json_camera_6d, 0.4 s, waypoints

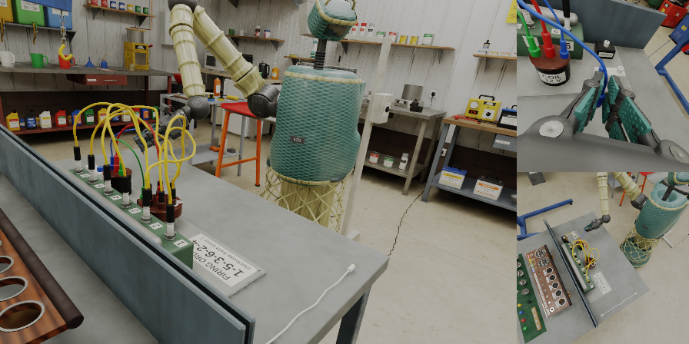R -401 -103 1133, -80 55 -24, -48 -35 80, 10. Base. Camera 467, 11 -93 -34
{"arm": {"position": [-0.401, -0.103, 1.133], "rotation": [-0.361, -0.757, -0.545, -0.484, -0.348, 0.803], "gripper": 0.010}, "base": [0.000, 0.000, 0.000]}

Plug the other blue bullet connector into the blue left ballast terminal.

{"arm": {"position": [-0.476, -0.087, 1.089], "rotation": [-0.158, -0.877, -0.453, -0.414, -0.358, 0.837], "gripper": 0.000}, "base": [0.000, 0.000, -0.001]}
